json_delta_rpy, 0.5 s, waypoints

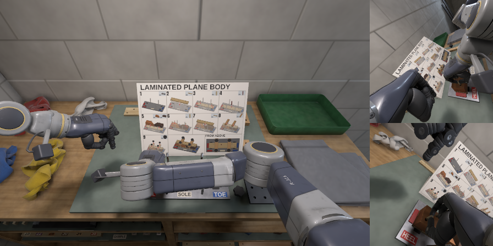R 405 119 99, 5 1 -100, 100 1 5, 0, tips 17 36 106, 19 54 108, 7 45 63, -10 43 56, -22 42 51. L 429 220 220, 7 -16 -99, -61 78 -17, 0, tips 21 -44 80, 17 -47 124, 6 -43 74, -10 -41 66, -22 -39 60. Base. Head 0 46. Camera 114 2 644, 69 0 -72, 0 -100 0

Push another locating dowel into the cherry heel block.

{"right": {"position": {"x": -0.3, "y": -0.9, "z": -8.4}, "rotation": {"roll": 0.2, "pitch": 0.4, "yaw": 0.0}, "thumb": {"thumb_x": 0.5, "thumb_y": 5.5, "thumb_z": -2.3}, "index": {"index_x": 1.0, "index_y": -5.9, "index_z": -3.3}, "middle": {"middle_x": 0.0, "middle_y": -0.9, "middle_z": 0.0}, "ring": {"ring_x": 0.7, "ring_y": -0.6, "ring_z": -0.3}, "little": {"little_x": 0.3, "little_y": 0.0, "little_z": -0.1}}, "left": {"position": {"x": 0.0, "y": -0.1, "z": 0.1}, "rotation": {"roll": 0.4, "pitch": 0.0, "yaw": -0.3}, "thumb": {"thumb_x": 0.6, "thumb_y": -0.2, "thumb_z": 0.9}, "index": {"index_x": -0.7, "index_y": -1.6, "index_z": 0.1}, "middle": {"middle_x": 0.2, "middle_y": -0.5, "middle_z": 0.2}, "ring": {"ring_x": 0.2, "ring_y": 0.2, "ring_z": 0.4}, "little": {"little_x": 0.2, "little_y": -0.1, "little_z": 0.3}}, "base": {"forward": 0.1, "left": -0.5, "turn_left": 0.0}, "head": {"pan": -0.3, "tilt": 0.1}}
